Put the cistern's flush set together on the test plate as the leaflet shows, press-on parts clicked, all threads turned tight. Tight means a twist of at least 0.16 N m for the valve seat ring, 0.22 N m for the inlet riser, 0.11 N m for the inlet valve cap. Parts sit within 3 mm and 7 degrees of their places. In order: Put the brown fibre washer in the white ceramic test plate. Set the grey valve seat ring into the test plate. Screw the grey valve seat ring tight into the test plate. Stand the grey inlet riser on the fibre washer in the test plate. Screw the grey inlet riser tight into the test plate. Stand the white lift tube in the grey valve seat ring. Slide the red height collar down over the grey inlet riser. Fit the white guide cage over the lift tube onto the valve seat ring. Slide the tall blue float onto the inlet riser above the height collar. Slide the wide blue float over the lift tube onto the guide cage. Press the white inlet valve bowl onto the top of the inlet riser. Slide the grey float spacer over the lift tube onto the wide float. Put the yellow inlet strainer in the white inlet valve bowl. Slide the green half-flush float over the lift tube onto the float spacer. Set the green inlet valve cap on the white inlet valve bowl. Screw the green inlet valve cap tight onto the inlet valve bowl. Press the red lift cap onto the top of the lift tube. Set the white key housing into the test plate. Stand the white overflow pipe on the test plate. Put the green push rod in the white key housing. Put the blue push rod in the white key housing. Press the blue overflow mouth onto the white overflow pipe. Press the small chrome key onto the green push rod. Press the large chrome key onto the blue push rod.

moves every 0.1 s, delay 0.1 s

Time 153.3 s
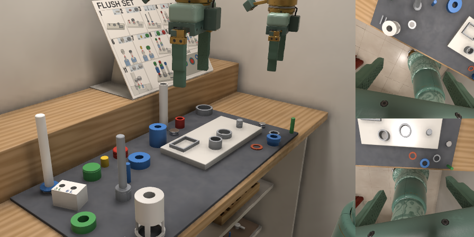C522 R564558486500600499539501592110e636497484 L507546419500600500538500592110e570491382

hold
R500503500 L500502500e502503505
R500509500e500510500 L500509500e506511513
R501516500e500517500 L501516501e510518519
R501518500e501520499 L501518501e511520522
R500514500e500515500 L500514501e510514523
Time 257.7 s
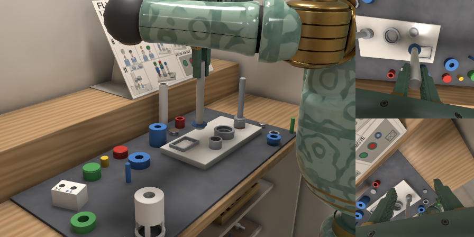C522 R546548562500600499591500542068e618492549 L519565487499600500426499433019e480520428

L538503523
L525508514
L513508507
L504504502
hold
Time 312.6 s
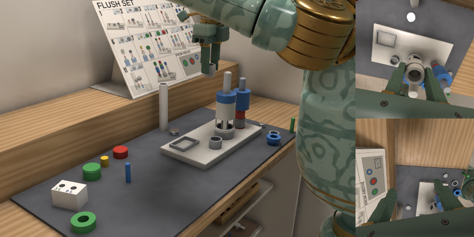C522 R547548562501600499593499464068e618492549 L527566504498600499564502577034e490501443

L550489523
L541499518
L524510510
L510514504
hold
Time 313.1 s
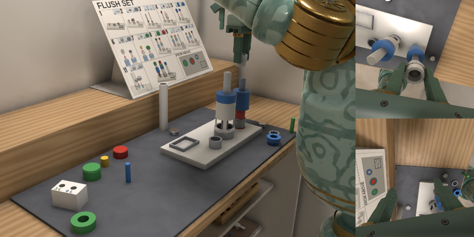C522 R547548562501600499593499464068e618492549 L548563514498600500564501577034e503497458

hold
L500499499
hold
hold
hold
L499500499
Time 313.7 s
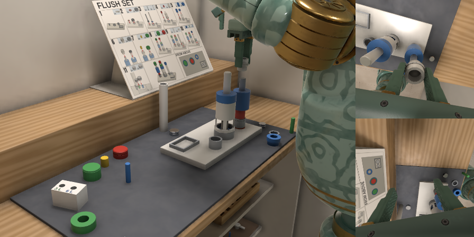C522 R547548562501600499593499464068e618492549 L549565514499600500564501577034e503498458

hold
hold
hold
L502502498499500501500
L503506497498500501500
L504508497
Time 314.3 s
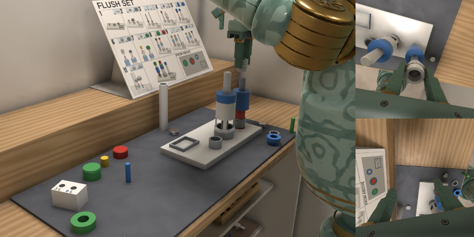C522 R547548562501600499593499464068e618492549 L549566513498600499564502577034e503498458

L503508498
L502508498
L501507499
L501507499
L501507500
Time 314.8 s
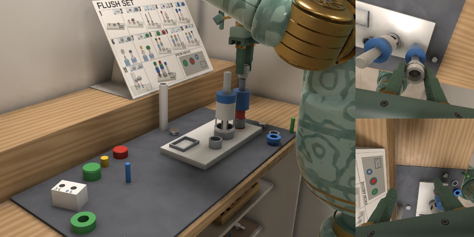C522 R547548562501600499593499464068e618492549 L550570513498600498564502577034e504500460

L500508500
L500509500
L500510499
L501509499
L500509499
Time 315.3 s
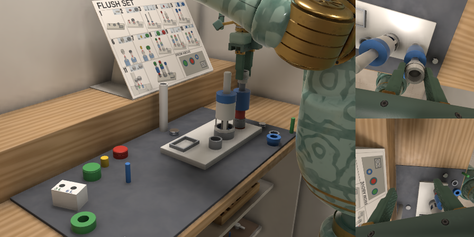C522 R547548562501600499593499464068e618492549 L550574513498600499564502577034e503502460

L500511499
L500511499
hold
L500505499
L501500499
L501499499
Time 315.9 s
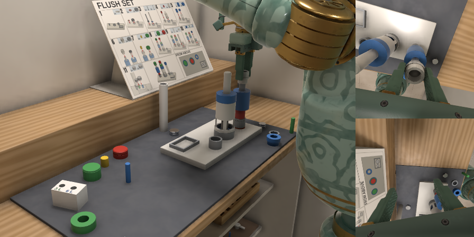C522 R547549562501600499593499464068e618492549 L550574513498600499564502577034e503503460

L501498499
hold
hold
L501498499500500500512
hold
hold
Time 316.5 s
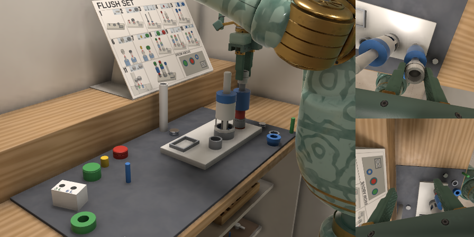C522 R547548562501600499593499464068e618492549 L550574513498600499563502577037e503502460

L500500500
L500498500
L500489500500501500500
L503479499500502500500
L519476496500508500500
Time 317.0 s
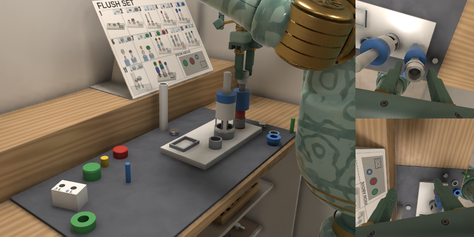C522 R547548562501600499593499464068e618492549 L550572513498600499564502577046e504501460

L536480492500513499500
L547497490500516499500
L548516490500517500500
L540535492500517500500
L529546494501517499500
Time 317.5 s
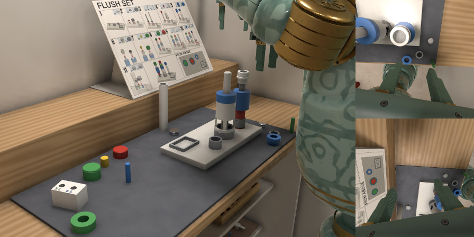C522 R547548562501600499593499464068e618492549 L567568509498600499579502561046e512498465

L516554496501514499500e503544514
L506557497500510499500
L501558498500505500500
L499556499501502500500
L499546499
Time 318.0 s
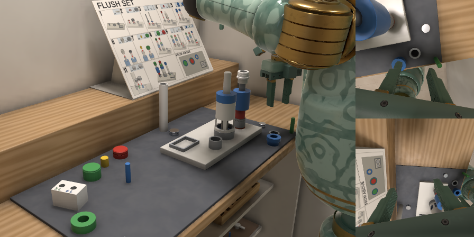C522 R547548562501600499593499464068e618492549 L575595507499600499591501543046e515518472

L499532500
L499517500
L499506500500500500500
hold
hold
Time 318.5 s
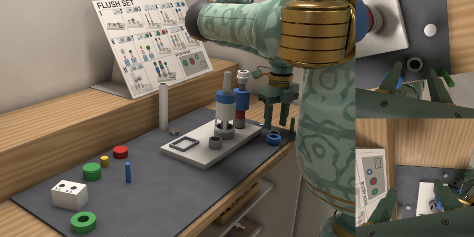C522 R547548562501600499593499464068e618492549 L575609507500600500591500542046e516528473

L500504499
L501508499
L501513499
L501515500
L500511500501500500500
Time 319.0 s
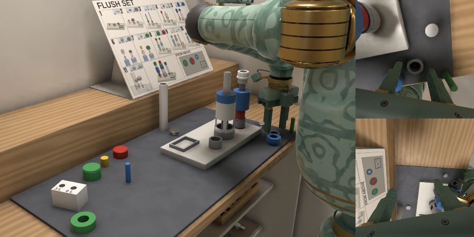C522 R547548562501600499593499464068e618492549 L575613507500600500591501542046e517531473

L501507499
hold
hold
L500499500
L500499500500500500460
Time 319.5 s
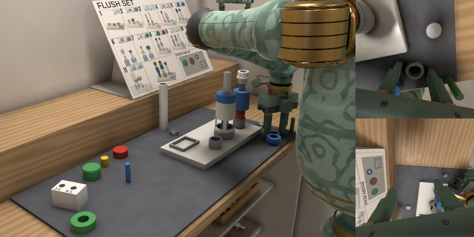C522 R547548562501600499593499464068e618492549 L576616507500600500591500542046e517533473

L500499500500500500460
L500500500500500500463
hold
L500494499
L500484499
L500469500
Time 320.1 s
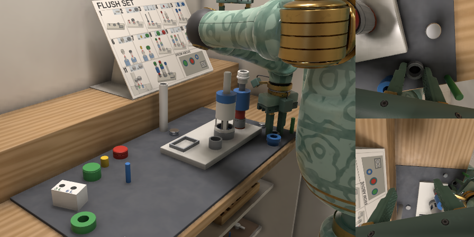C522 R547548562501600499593499464068e618492549 L575615507500600500591500542030e517533473

L501454501
L500444500
L499441499e495462495
L493443498
L484446496
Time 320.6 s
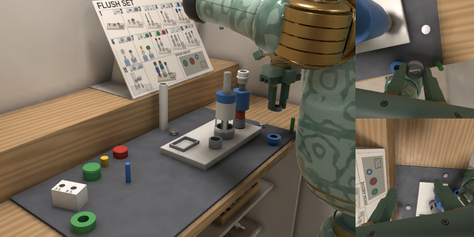C522 R547548562501600499593499464068e618492549 L575592507499600501591500542030e514516472

L474450492
L465456489
L457463488
L452469487
L450474486
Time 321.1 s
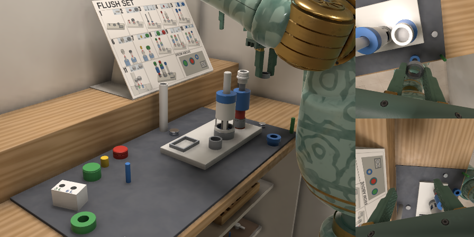C522 R547548562501600499593499464068e618492549 L560568504499600501591500542030e503500459

L449476485e473494462
L455482487e478498467
L469493491e485503478
L483501495
hold
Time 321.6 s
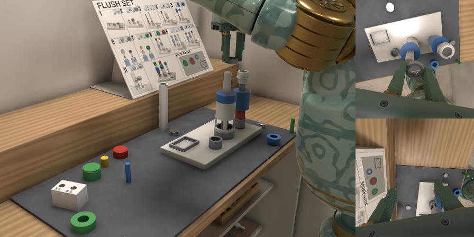C522 R547548562501600499593499464068e618492549 L537558498499600500591501542030e491498442

hold
L500500499
hold
L500501499
L500504499
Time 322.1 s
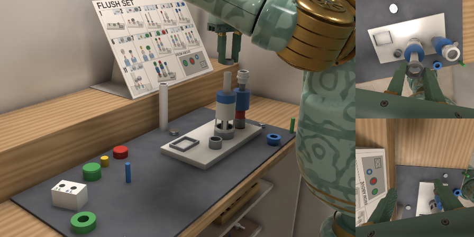C522 R547548562501600499593499464068e618492549 L536559497499600500591501542030e490499441

L501506498
L501508497
L501508497
L500508498
L500507499
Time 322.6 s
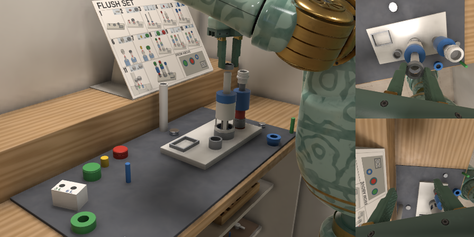C522 R547548562501600499593499464068e618492549 L536562496499600500591501542030e489500441

L500507500
L500508500
L501513500
L501518500
L500521499
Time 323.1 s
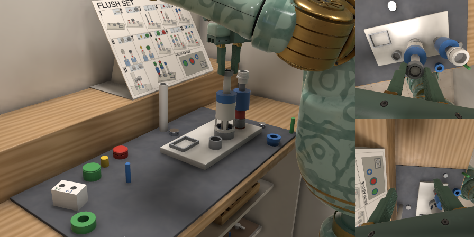C522 R547548562501600499593499464068e618492549 L536567496499600500591501542030e488503442

L500522499
L500520499
L501516500
L501509500
hold
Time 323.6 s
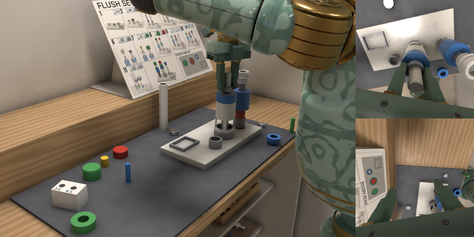C522 R547548562501600499593499464068e618492549 L536578497499600500591501542030e488510443

L500500499
hold
L500500500
hold
L500500500500500500512
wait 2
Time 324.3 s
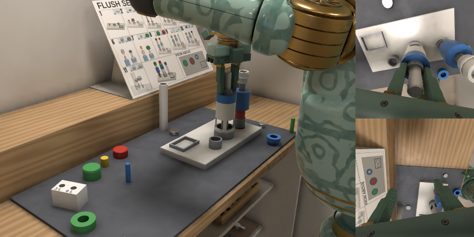C522 R547548562501600499593499464068e618492549 L536579497499600500591501542036e488511444

hold
L501493499
L501484500
L500469500
L500455500
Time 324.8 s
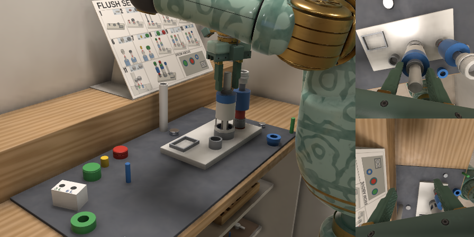C522 R547548562501600499593499464068e618492549 L536576497499600500591501542042e488509443

L489460495
L472481487e488496473
L458504481499500499497e480514465
L453519479e479522463
L454526479e483524464
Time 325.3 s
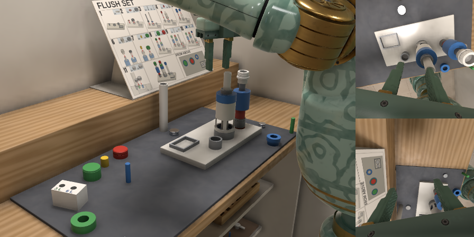C522 R547548562501600499593499464068e618492549 L526563493499600500591500542039e484503433

L455527479e486526465
L455526479500500501500
L454527479
L455527479500500501497
L454527479
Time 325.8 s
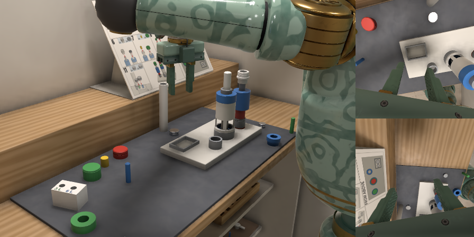C522 R547548562501600499593499464068e618492549 L502577482500600500591500542039e477516414

L454526479
L454527479
L455526479
L455526480
L455526480500500501497
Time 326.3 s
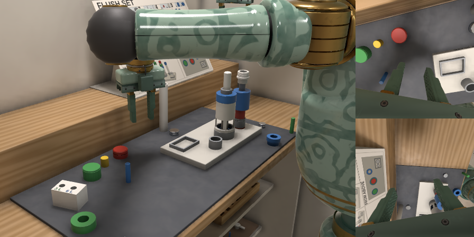C522 R547548562501600499593499464068e618492549 L477591472500600499591500542036e476525400

L455527480500500501497
L463525483
L475522489
L488515495
L497506499
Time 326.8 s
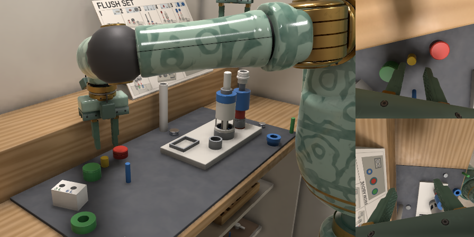C522 R547548562501600499593499464068e618492549 L457605464500600499591500541033e477532396

L500501500
hold
hold
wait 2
L502498501
hold
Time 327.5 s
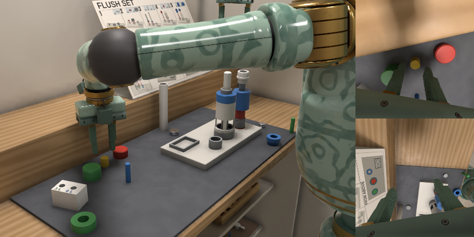C522 R547548562501600499593499464068e618492549 L456606463500600499591501542033e477532396

hold
hold
L500504500
L500509499
L500513499501499500500
L500514499
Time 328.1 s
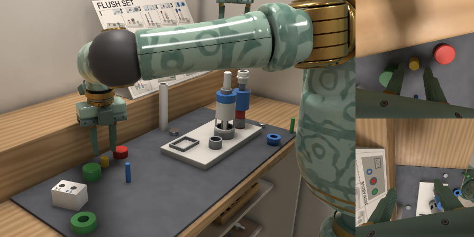C522 R547548562501600499593499464068e618492549 L457608464500600499591500542033e477533397

L500512499
L500507500
hold
hold
L501499500500500500467
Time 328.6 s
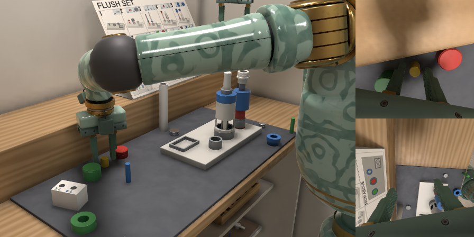C522 R547548562501600499593499464068e618492549 L457613464500600500591500542033e477535397

hold
hold
L500500499
L500498499
L501491500
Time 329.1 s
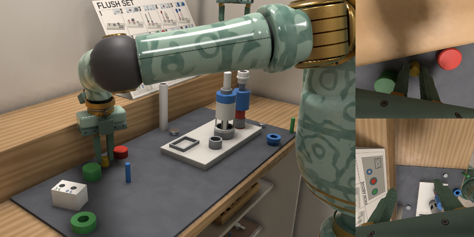C522 R547548562501600499593499464068e618492549 L457613464500600500591500542019e477535397

L503482503
L508476509
L513474514
L517477519
L519480522e498489516
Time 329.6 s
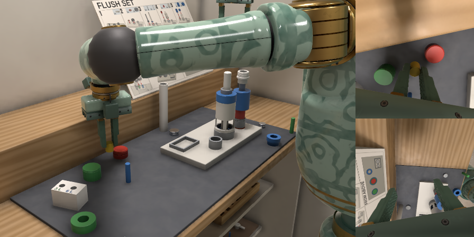C522 R547548562501600499593499464068e618492549 L460603468500600500591500542019e477532397

L522481524
L524481526
L530480530
L534478534
L538477535
